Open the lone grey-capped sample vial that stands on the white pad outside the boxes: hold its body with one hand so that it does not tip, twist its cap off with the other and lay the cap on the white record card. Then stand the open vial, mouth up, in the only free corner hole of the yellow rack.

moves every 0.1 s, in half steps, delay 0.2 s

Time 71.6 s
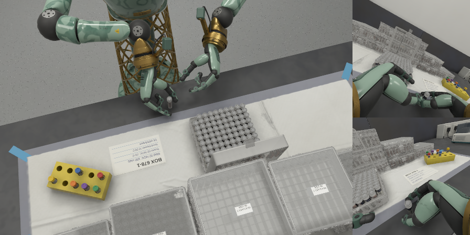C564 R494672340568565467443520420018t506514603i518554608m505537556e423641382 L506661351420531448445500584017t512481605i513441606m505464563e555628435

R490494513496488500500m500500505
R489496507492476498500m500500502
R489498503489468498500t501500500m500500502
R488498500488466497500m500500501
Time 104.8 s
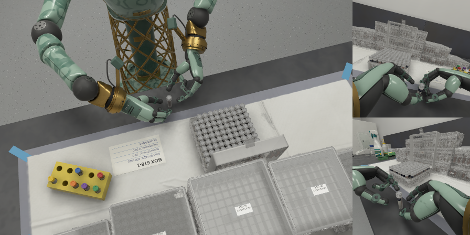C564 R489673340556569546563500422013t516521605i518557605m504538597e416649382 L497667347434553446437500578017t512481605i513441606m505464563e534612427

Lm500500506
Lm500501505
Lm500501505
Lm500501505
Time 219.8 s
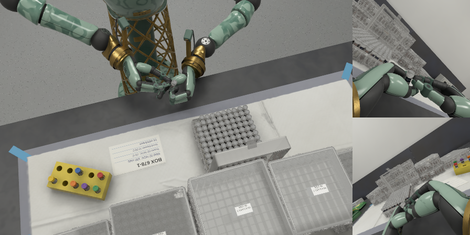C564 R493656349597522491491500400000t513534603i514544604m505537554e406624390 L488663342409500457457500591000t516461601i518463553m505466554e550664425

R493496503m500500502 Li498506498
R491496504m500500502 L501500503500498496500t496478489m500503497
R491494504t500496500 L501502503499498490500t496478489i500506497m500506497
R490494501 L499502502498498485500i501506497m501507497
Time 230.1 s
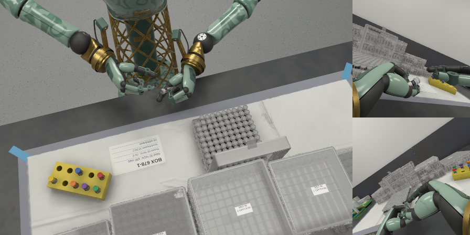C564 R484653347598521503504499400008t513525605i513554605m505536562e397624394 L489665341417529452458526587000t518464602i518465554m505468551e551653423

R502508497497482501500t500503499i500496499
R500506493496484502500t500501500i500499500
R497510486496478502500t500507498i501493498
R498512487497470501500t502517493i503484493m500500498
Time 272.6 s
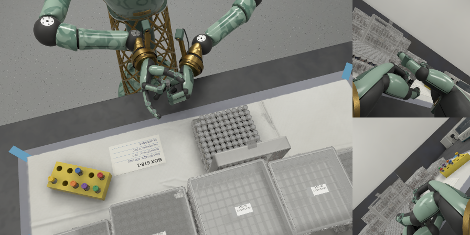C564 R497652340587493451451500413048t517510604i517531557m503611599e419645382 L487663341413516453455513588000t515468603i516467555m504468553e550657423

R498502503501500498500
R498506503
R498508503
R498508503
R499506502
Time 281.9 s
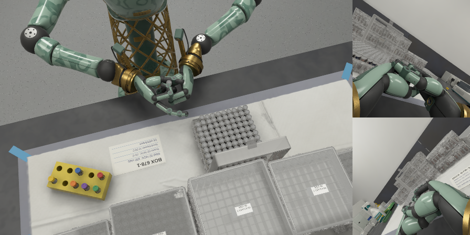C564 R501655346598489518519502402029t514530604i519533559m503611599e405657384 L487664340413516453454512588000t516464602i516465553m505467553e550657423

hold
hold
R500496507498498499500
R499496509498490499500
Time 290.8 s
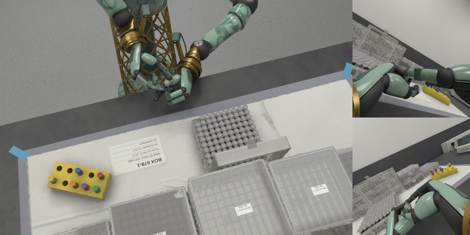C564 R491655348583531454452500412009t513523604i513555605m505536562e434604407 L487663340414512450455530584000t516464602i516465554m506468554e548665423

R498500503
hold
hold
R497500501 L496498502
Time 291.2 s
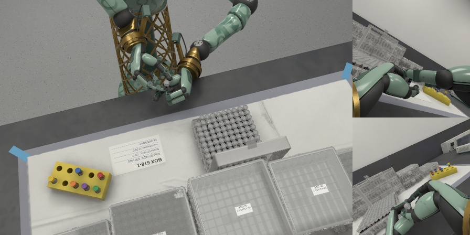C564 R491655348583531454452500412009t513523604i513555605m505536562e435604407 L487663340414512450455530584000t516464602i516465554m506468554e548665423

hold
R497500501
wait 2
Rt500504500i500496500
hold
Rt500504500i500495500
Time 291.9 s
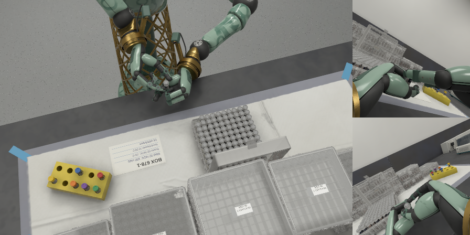C564 R491655348583531454452500412009t513523604i513555605m505536562e435604407 L486663340414512450455530584000t516464602i516465554m506468554e548665423

Rt500504500i501495500
Rt500499500i501495500
Rt500501500i500498500
Rt500505498i500496498
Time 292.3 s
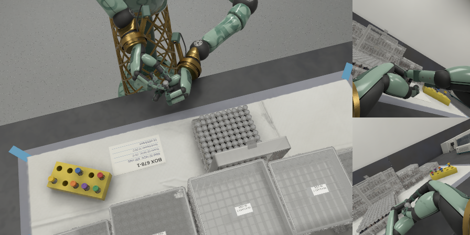C564 R491655348583531454452500412003t513527605i513550606m505536562e435604407 L486663340414512450455530584000t516464602i516465554m506468554e548665423

Rt501511497i501493497m500500497
Ri501492497
Ri502491497
Rm500500497
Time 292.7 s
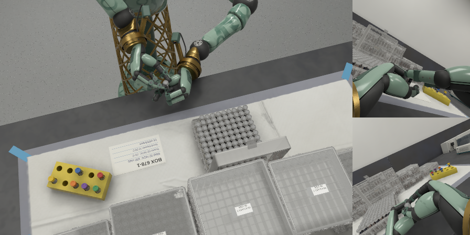C564 R491655348583531454452500412002t513528604i513548605m505537562e435604407 L486663340414512450455530584000t516464602i516465554m506468554e548665423

hold
Ri501491497m500500497
R496498502500498500500
R496498500500486500500m500500497
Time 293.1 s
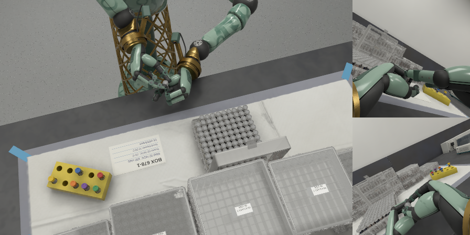C564 R491655348583531454452500412001t513529604i514548605m505537558e435604407 L486663340414512450455530584000t516464602i516465554m506468554e548665423

R497500498499472497500
R495500497499466497500
R495500497500466500500i501492497m500501498
R497498498500466500500
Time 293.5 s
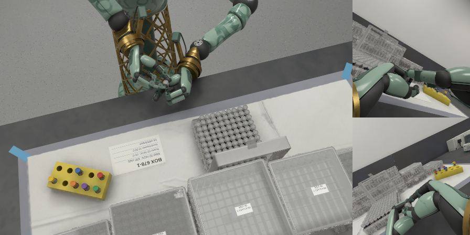C564 R491655348588531463461500408001t513528604i514548605m505537555e429605404 L487663340415512450455530584000t516464602i516465554m506468554e548665423

R497498498498466499500
R498498499498466499500 L498498503
R498500499500466500500
R500500500501464498500
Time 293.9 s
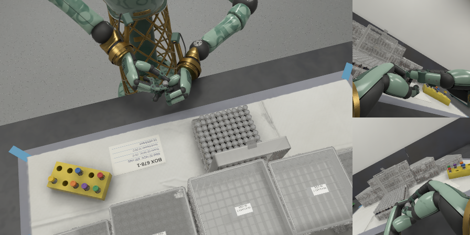C564 R491655347594530487486500401002t513528604i514548605m505538553e416610397 L486663340414513450455530584000t516464602i516465554m506468553e548665423

R498498499499468497500
R497500498497482501500
R497500501
hold
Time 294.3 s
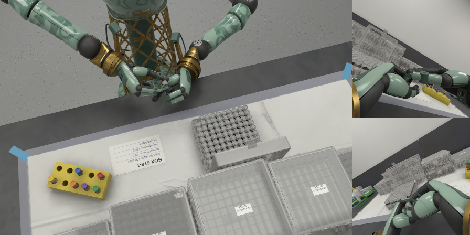C564 R491655347595529511512501401001t513529604i514548605m505538553e403622391 L486663340414513450455530584000t516464602i516465554m506468553e548665423

L503498507499500502500
hold
Rt500507498i501494498
Rt500504499i500497499
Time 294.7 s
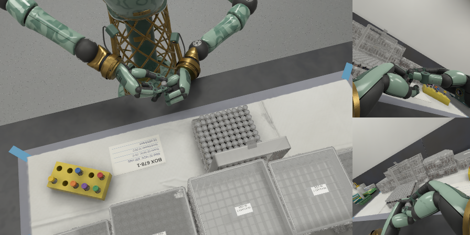C564 R491655347594530513514500401001t514529604i514547605m505538553e402624391 L486663340414512450455530584000t516464602i516465554m506468553e548665423

Rt500503499i500498499m500500502
R501498505m500499503 L501498503
R503498507
hold
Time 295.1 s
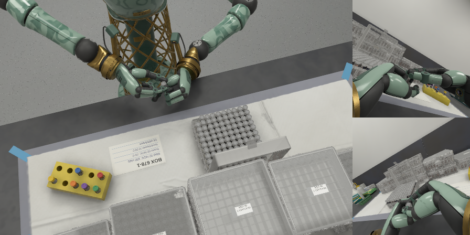C564 R491656347594530513514500401001t514529604i513548605m505538553e402624391 L486663340414512450455530584000t516464602i516465554m506468553e548665423

hold
hold
R504500505501486498500
R507500504501474498500
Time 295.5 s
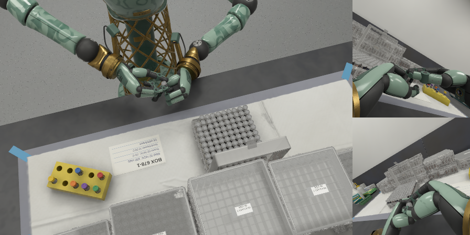C564 R491655347594530513514500401001t514529604i513548605m505537556e403624391 L486663340414512450455530584000t516464602i516465554m506468553e548665423

R498500496500472500500t499502500i500497500m500500501
R494500494499470502500t499502499i500496499
R496500495498468499500t500503499i501496499m500501500
R502498501499466497500t500505498i501496498m500501498
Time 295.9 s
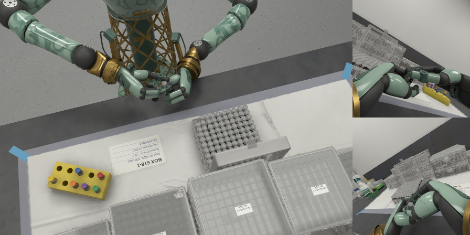C564 R492655347591530528529500404000t514531604i514547604m505537556e399640387 L486663340414512450455530584000t516464602i516465554m506468553e548665423

R503496502499466497500t500506498
R505496503499466497500t500507498i501496499m500500498
R504498500500466500500i500498499m500500498
R504500500500466500500 Li502503503m499498501
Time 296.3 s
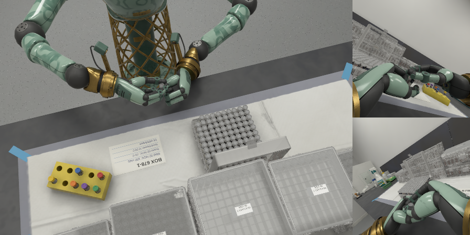C564 R491655346580529552554500416000t514531603i515543603m505538555e408653383 L486663340414512450455530584000t516464602i516465554m506468553e548665423

R502498504498474499500i500497499 Lm498497501
Li503504502m497496501
Li503506499
Li503507498m499501500
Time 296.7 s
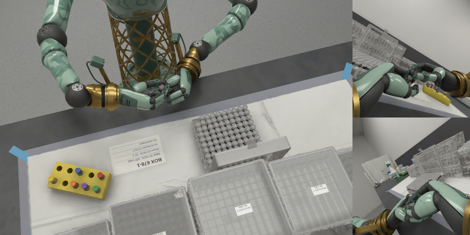C564 R492656346568529567570499429000t514532603i514542603m505538553e419652382 L486663339414512450455530584000t515461601i517463556m505465554e548665423

Ri501497499 Li501506498m500505499
hold
Li497505500m502505500
R500500507500500500500t499498501i499504502m500499507 Li496506498m504505500
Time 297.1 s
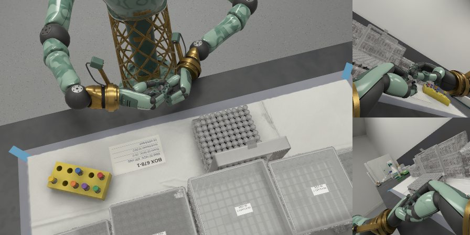C564 R491655346568529568571499429000t514532603i515542603m505538553e420651382 L486663340414512450455530584000t513460601i520463555m503463554e548665423

Rt499501502i499501502m500499509
R498500508t499501501 Li496506498m504505499
R498498508t500503501i500497500m500500504
R498492508t500503499i500496499 Li498506498m500506498
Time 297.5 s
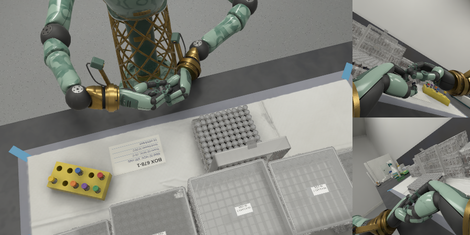C564 R492655346568529568571499430000t513532604i514545605m505536558e421651382 L486663340414512450455530584000t513461601i517464556m506464553e548665423

R498484508t500507498i501492498m500500499
R491480507498502503500t500508497i501492497m500500497 L496498502
R484480504494506506500t500505498i501495498 L489498503
R465486500490510513500m500500497 L475500499
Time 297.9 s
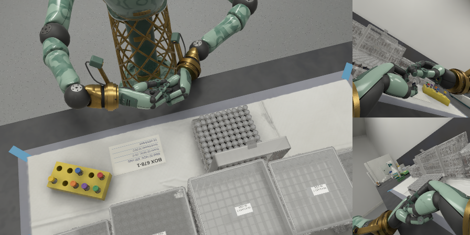C564 R491654346568529568571499429000t513534605i514543605m505536562e420650382 L486663340414512450455530584000t513462601i516464556m506465552e548665423

R446494496486514520500 L462500498
R435496491484518523500t501504499m500500498 L453498497
R429496490483518525500i501496499 L448498497
R429496490483518525500 L449500495
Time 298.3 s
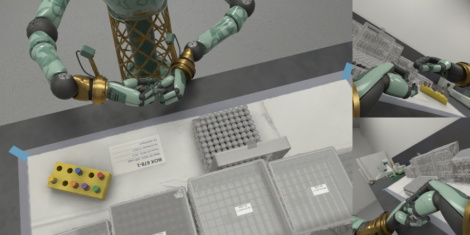C564 R483651344569542558564501423000t512534604i514543605m505537558e408645383 L480663339414512450455530584000t514462601i516464556m505465552e543665419

R435498491484518523500 L454500496
R446498493486516520500 L460498497
R456498495487512518500e479494511 L468498499
R469498498492508514500t500504498 L478500501
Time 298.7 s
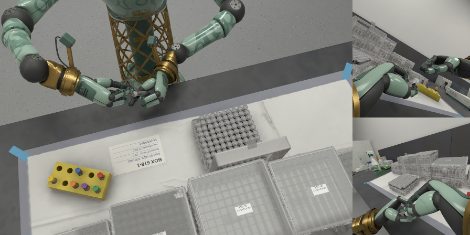C564 R469651340568559544554501416000t513534604i515543605m505536557e399641386 L470663337414512450455530584000t514462601i516464556m505465552e537665415

R481500500495506509500 L487500502
R492500502497502505500t500503498 L495500501
L498498503
hold
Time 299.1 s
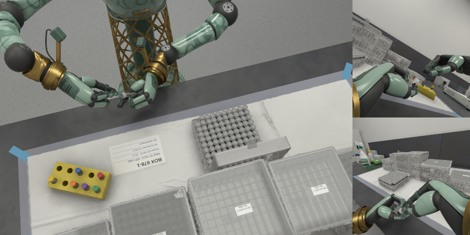C564 R461651339564568535548500412000t513534604i515542605m505536557e394639389 L464663336414512450455530584000t514462601i516464556m505465552e533665413

Ri500497499
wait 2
L504498505
hold
L504500505
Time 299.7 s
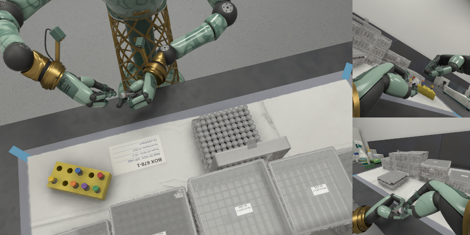C564 R461651338564569535548500412000t512533604i514542605m505536557e394639389 L464663336414512450455530584000t514462601i516464556m505465552e533665413

Ri501498499
hold
hold
Rt500503499i500501500
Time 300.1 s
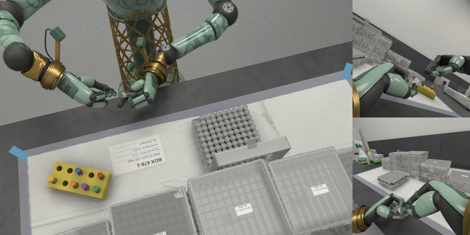C564 R461651338564569535548500412000t512533604i515541605m505536557e394639389 L464663337414512450455530584000t514462601i516464556m505465552e533665413

Rt500494501i499510502m500499508
Rt500480503i500529504m499507530
Rt499464501i502544500m499530544
Rt501465499i505541497m500551538
Rt501473496m501546519
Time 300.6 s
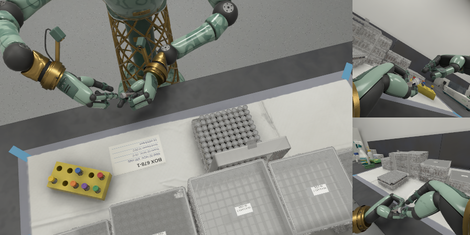C564 R461651338564569535548500412012t512521606i515556608m504537577e394639389 L464663337414512450455530584000t514462601i516464556m505465552e533665413

hold
Rt500494498i502505498m501511499
hold
Rt500507501i501493500m500493499
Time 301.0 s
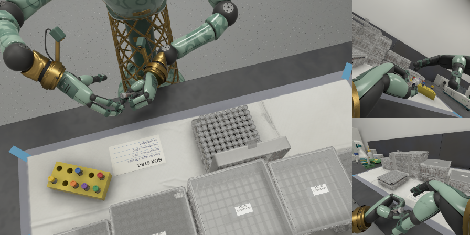C564 R461651338564569535548500412080t513489603i519587605m505586606e394639389 L464663337414512450455530584000t514462601i516464556m505465552e533665413

Rt500516502i500489501m500488500
Rt500516501i500489500m500488500
Rt500513500i500490499m500488500
Rt500511500i500490500m500488500
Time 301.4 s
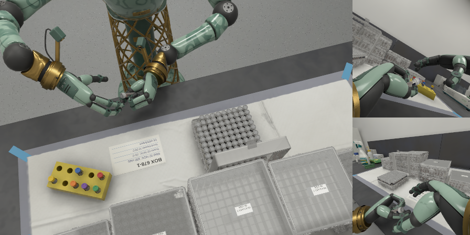C564 R461651338564569535548500412067t513499605i520578606m505580605e394639389 L464663337414512450455530584000t514462601i516464556m505465552e533665413

Rt500513500i500489500m500488500
Rt500513500i500488500m500488500
Rt500511500i500488500m500488500
Rt500501500i500498500m500499500
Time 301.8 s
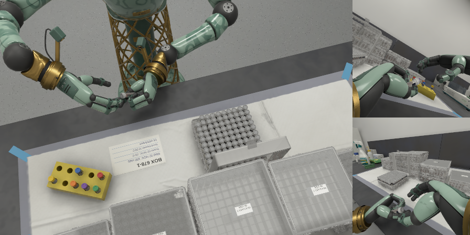C564 R461651338564569535548500412035t513516605i520564606m505564605e394639389 L464663337414512450455530584000t514462601i516464556m505465552e533665413

Rt500505499i500496499m500497499
Rt500503500i500497500m500497500
Rt500504499i500496499m500496499
Rt500501500i500499500m500499500
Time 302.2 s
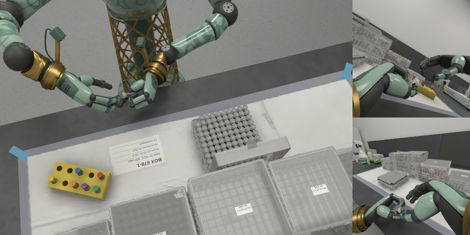C564 R461651338564569535548500412025t513521604i520558605m505559605e394639389 L464663337414512450455530584000t514462601i516464556m505465552e533665413

Rt500502500i500499500m500499500
Rt500507498i499497499m500497499
R504504505t500501500i499500500m500500501
R506508506t500504499i500498500m500498500
R508510507t500498501i500501501m500501501
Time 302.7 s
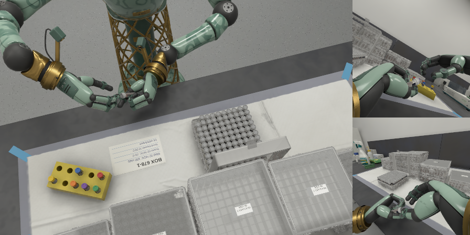C564 R461651338564569535548500412015t513527603i520554605m505555604e394639389 L464663337414512450455530584000t514462601i516464556m505465552e533665413

R508512507t500497501i501501500
R508512507
R508510507
R508510507
